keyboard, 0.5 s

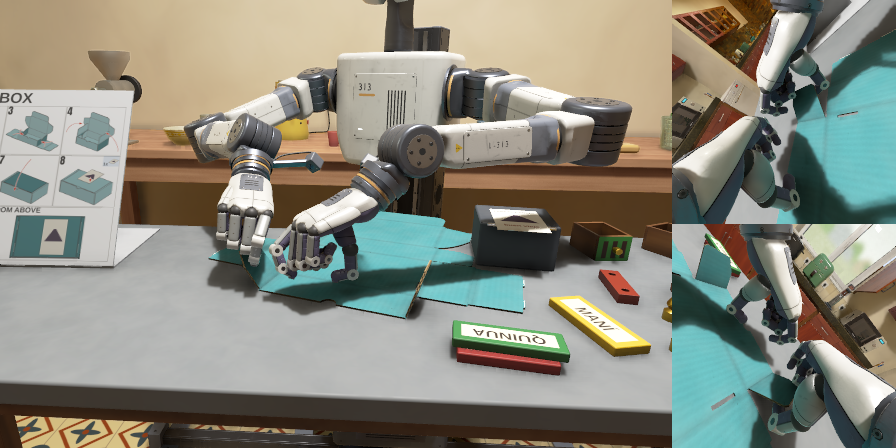R -119 261 607, -9 96 -27, 19 -25 -95, 30, tips 16 16 107, 16 77 107, 6 44 75, -10 40 66, -21 39 59. L -29 265 561, -12 98 -17, 96 16 23, 30, tips 16 -16 107, 16 -77 107, 6 -43 75, -10 -40 67, -22 -39 60. Base. Camera 287, 0 31 95, 100 -1 0

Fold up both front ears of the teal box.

R> d7 r8 s5 k9 q15 l3 L> d36 f7 w12 i6 e10 l7 x1
